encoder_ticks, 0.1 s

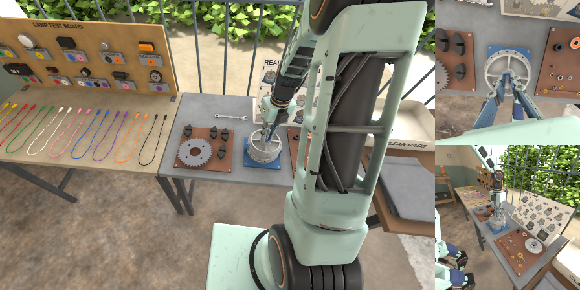R joints -9 30 -12 114 10 37 -30, 470 -5 119, 0 1 -100, 35 -94 0, 16. Torso joints 414. Base. Camera -12 143 710, 57 6 -82, 11 -99 0
1949,2384,1917,3348,2162,2469,1706,16,414,0,0,2048

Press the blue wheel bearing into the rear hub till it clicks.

1945,2353,1911,3349,2152,2498,1714,16,413,0,0,2048
